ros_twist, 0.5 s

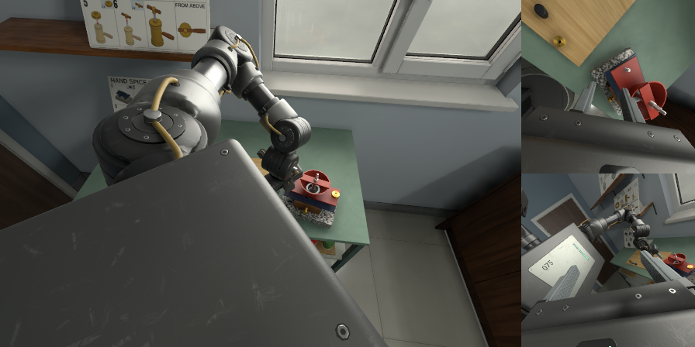R 362 -103 602, -37 93 -7, 88 32 -36, 110. L 371 385 177, 27 16 -95, 96 -9 26, 44. Head 60 54. Camera 88 63 828, 30 51 -81, 86 -51 0

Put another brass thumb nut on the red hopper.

right_twist: {linear: {x: 0.000, y: 0.000, z: 0.000}, angular: {x: 0.00, y: 0.00, z: 0.00}}
right_gripper: {position: 0.110}
left_twist: {linear: {x: -0.151, y: 0.088, z: -0.147}, angular: {x: 0.39, y: 0.28, z: -0.74}}
left_gripper: {position: 0.044}
head: {pan: 0.00, tilt: 0.00}
